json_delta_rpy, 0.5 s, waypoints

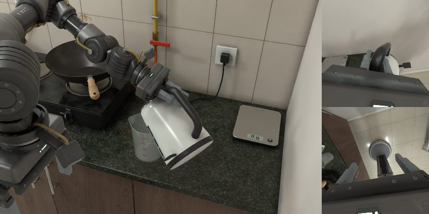R 387 31 471, 0 0 -100, 0 -100 0, 110. L 463 538 324, 94 -13 -32, -21 -95 -22, 25. Camera 665 -226 893, -26 75 -60, 94 33 0

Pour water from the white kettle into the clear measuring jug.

{"right": {"position": {"x": -1.4, "y": -1.4, "z": 0.5}, "rotation": {"roll": 0.1, "pitch": -0.1, "yaw": 0.0}}, "left": {"position": {"x": -9.1, "y": 4.5, "z": 6.6}, "rotation": {"roll": -3.1, "pitch": -4.4, "yaw": 0.0}, "grip": 0.00}}
